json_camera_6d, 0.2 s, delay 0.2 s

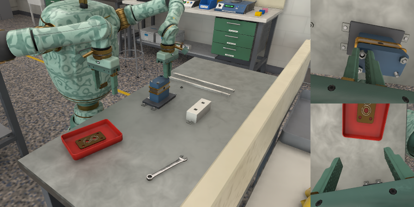R -179 -57 908, 0 86 51, -83 -29 48, 74. L 58 -139 1203, 0 86 51, -64 40 -66, 12. Base. Camera 629, 0 -86 -51
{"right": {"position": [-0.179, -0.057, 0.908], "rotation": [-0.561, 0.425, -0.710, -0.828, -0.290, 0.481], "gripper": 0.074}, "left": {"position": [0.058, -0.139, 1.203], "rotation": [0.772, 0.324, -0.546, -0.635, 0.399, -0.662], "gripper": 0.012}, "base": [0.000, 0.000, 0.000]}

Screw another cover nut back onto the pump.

{"right": {"position": [-0.179, -0.057, 0.908], "rotation": [-0.561, 0.424, -0.711, -0.828, -0.290, 0.481], "gripper": 0.074}, "left": {"position": [0.057, -0.138, 1.202], "rotation": [-0.090, 0.513, -0.854, -0.996, -0.045, 0.077], "gripper": 0.000}, "base": [0.000, 0.000, 0.000]}
